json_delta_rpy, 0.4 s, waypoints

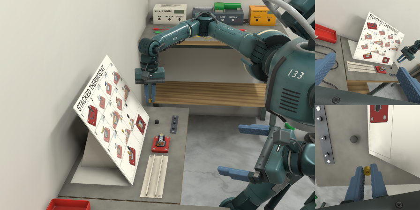R 444 -373 84, 1 -1 -100, 98 -18 1, 13. L 414 292 269, 60 -77 -23, -67 -64 37, 110. Base. Camera 757 943 754, -22 -86 -46, -96 26 -2

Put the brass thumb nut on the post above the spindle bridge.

{"right": {"position": {"x": 11.3, "y": 125.6, "z": 2.2}, "rotation": {"roll": 0.5, "pitch": 0.7, "yaw": 28.3}, "grip": 0.08}, "left": {"position": {"x": 0.0, "y": -0.2, "z": -0.1}}, "base": {"forward": -0.1, "left": 0.0, "turn_left": 0.0}}
